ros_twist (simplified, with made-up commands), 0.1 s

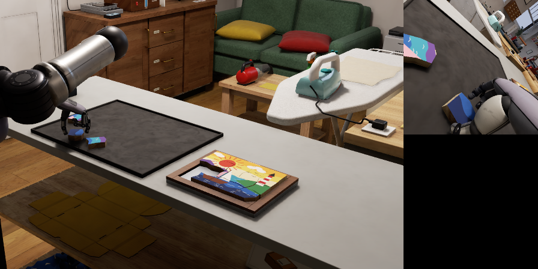R 444 -56 870, 0 0 -100, 53 -85 0, 34, tips 12 7 104, 12 69 105, 6 37 62, -9 33 55. Base. Camera -913 -849 1522, 88 26 -39, 29 -96 3

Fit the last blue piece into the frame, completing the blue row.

twist: {linear: {x: -0.004, y: 0.005, z: -0.001}, angular: {x: 0.00, y: 0.00, z: 0.00}}
gripper: {position: 0.028}
thumb: {thumb_x: -0.001, thumb_y: 0.011, thumb_z: 0.000}
index: {index_x: 0.000, index_y: 0.000, index_z: 0.000}
middle: {middle_x: 0.000, middle_y: 0.000, middle_z: 0.000}
ring: {ring_x: 0.000, ring_y: 0.000, ring_z: 0.000}
cmd_vel: {linear: {x: 0.000, y: 0.000}, angular: {z: 0.00}}
